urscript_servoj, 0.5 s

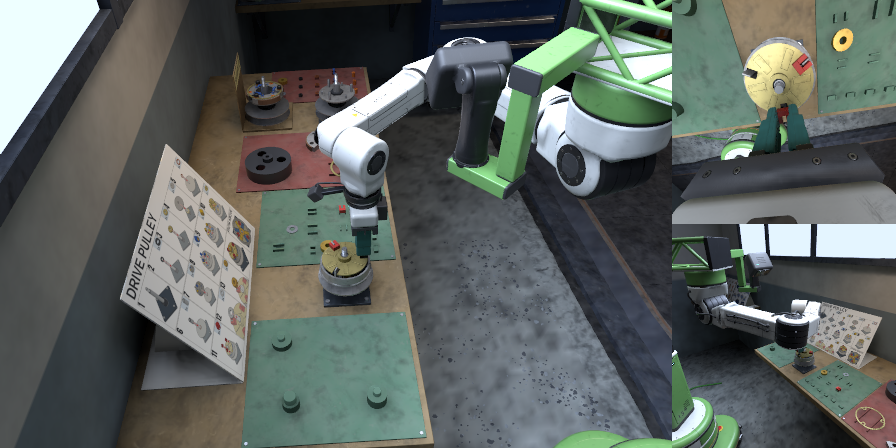R joints 26 88 -96 116 -95 85 40, 654 196 126, 0 0 -100, 76 -65 0, 15. Torso joints 422. Base. Camera 109 757 914, 54 -49 -68, -70 -72 -4
servoj([0.4617, 1.5306, -1.6803, 2.0199, -1.6554, 1.4916, 0.7059])
rq_move(214)
set_torso([0.422])
set_base([0.000, 0.000, 0.0000])

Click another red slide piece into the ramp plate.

servoj([0.4610, 1.5188, -1.6969, 2.0103, -1.6724, 1.4809, 0.6907])
rq_move(232)
set_base([0.000, 0.000, 0.0002])
